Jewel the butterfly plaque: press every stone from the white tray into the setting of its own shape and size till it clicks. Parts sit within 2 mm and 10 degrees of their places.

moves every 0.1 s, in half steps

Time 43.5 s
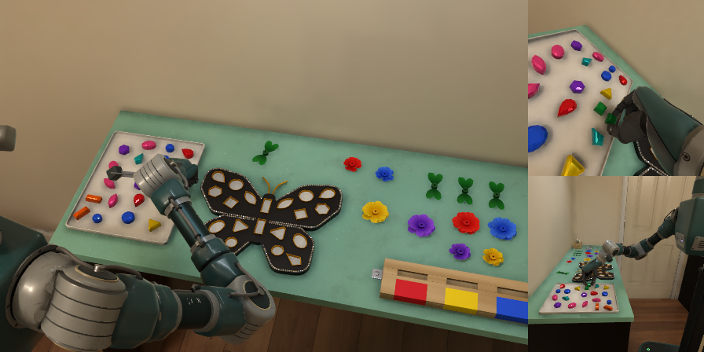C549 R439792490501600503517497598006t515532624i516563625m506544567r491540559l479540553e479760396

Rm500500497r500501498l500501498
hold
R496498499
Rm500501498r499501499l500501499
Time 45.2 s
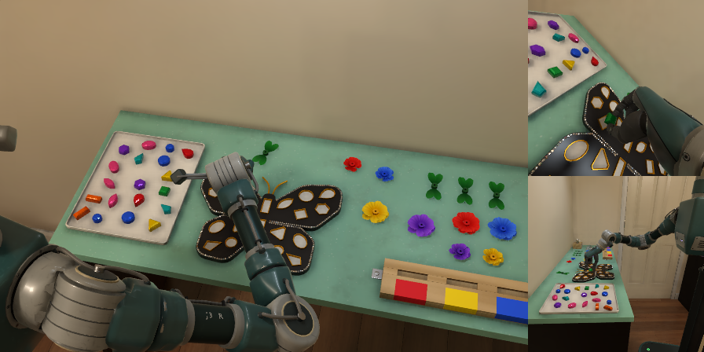C549 R474783481501600503501497600007t516532624i516563625m507545562r490542556l478542551e498747378

R597498475500488500500e533458456
R599498475500488500500e525462459
R597500475500488500500
R591502476502490500500
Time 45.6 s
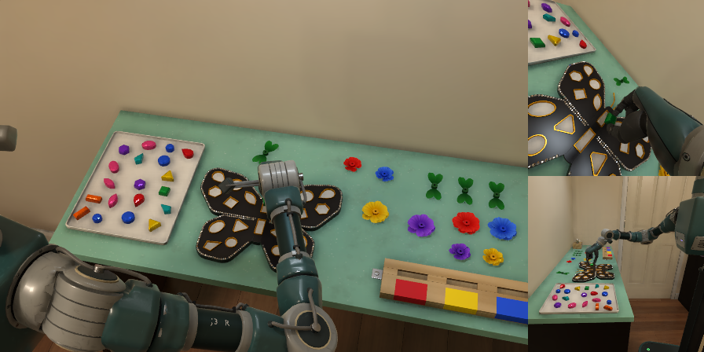C549 R493783477500600503492497600007t516532624i516563625m507545562r490542556l478542551e504738369

R581504478502490500500
R562508483500490498500
R541510491500492498500
R517512495
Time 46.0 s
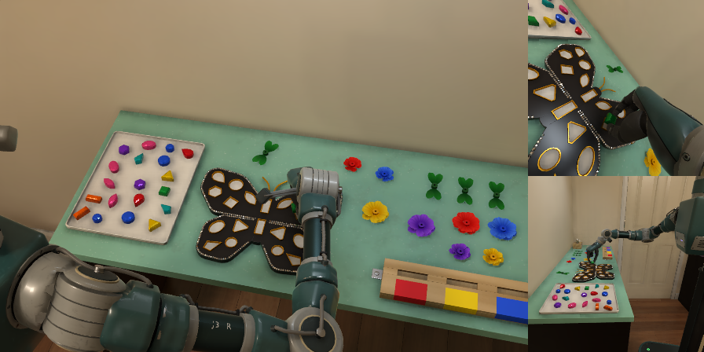C549 R510785473500600503484497599007t516532624i516563625m507545562r490542556l478542551e505736367

R504512497500498500500
R498512498
R496508499
hold
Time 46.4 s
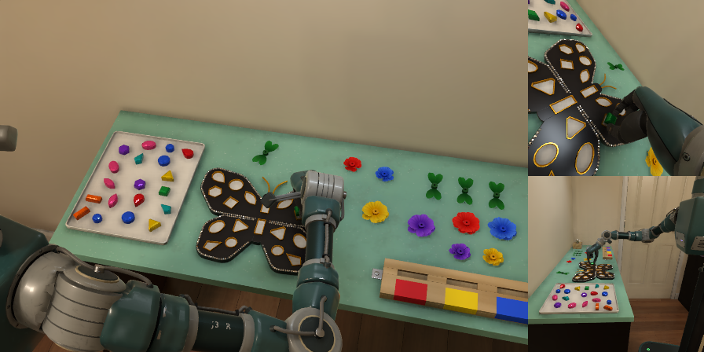C549 R511787472500600503483497599007t516532624i516563625m507545562r490542556l478542551e505737367

hold
hold
R500502500
R502504502
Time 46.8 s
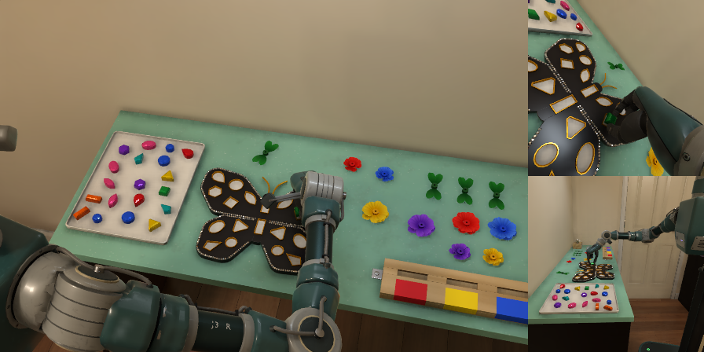C549 R511788472500600503483497599007t516532624i516563625m507545562r490542556l478542551e505737367

R500506502
R498508500
R498510498
R498508498
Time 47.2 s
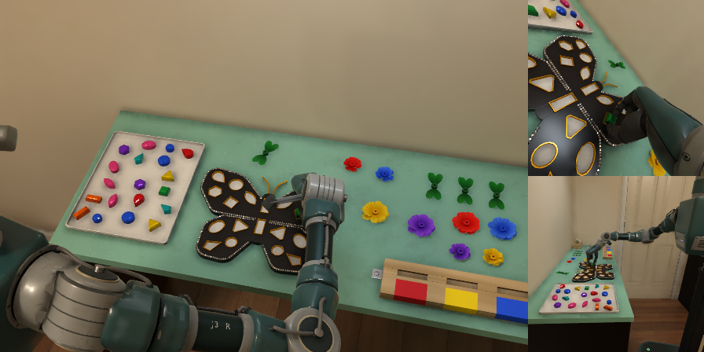C549 R511790473500600503483497599007t516532624i516563625m507545562r490542556l478542551e505738367

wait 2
Rt501506498i501494498
Rt500499500i500499500
R496500499i500501500
Rt500499500i500502500
